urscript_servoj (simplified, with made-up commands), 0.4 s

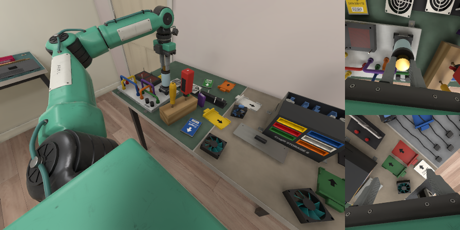R joints 141 47 -127 89 -58 94 72, 583 -346 284, 0 0 -100, -64 -77 0, 96. L joints 120 70 -108 89 100 -101 -165, 562 523 175, -1 0 -100, -5 -100 0, 26. Torso joints 482. Base. Camera 114 56 474, 51 48 -71, 68 -73 0
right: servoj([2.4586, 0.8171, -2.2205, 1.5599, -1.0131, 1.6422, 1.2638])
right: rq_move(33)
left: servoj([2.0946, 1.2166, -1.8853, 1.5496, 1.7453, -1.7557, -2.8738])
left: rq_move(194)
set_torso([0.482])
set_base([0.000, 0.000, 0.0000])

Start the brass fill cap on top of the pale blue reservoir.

left: servoj([2.0856, 1.2182, -1.8732, 1.5510, 1.7408, -1.7571, -2.5322])
left: rq_move(160)
set_base([0.000, 0.000, -0.0003])
